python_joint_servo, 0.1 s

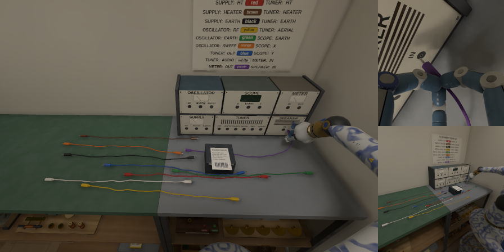R joints 76 62 73 79 128 -40 -11, 649 -329 64, 66 4 -75, -75 -4 -66, 0, tips 0 -8 130, 8 2 134, -8 2 134. Torso joints 383. Base. Head 1 39. Camera 26 152 619, 78 2 -63, 2 -100 0
arm.servo_j([1.333, 1.090, 1.276, 1.387, 2.234, -0.692, -0.185])
arm.gripper.move(0.000)
arm.move_thumb(0.000, -0.008, 0.130)
arm.move_index(0.008, 0.002, 0.134)
arm.move_middle(-0.008, 0.002, 0.134)
torso.move(0.383)
base.move(0.000, 0.000, 0.000)
head.move(0.020, 0.680)

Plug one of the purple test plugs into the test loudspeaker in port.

arm.servo_j([1.320, 1.117, 1.273, 1.372, 2.227, -0.689, -0.213])
arm.gripper.move(0.009)
arm.move_thumb(0.000, 0.003, 0.122)
arm.move_index(-0.015, -0.009, 0.112)
arm.move_middle(0.015, -0.009, 0.112)
head.move(0.020, 0.682)
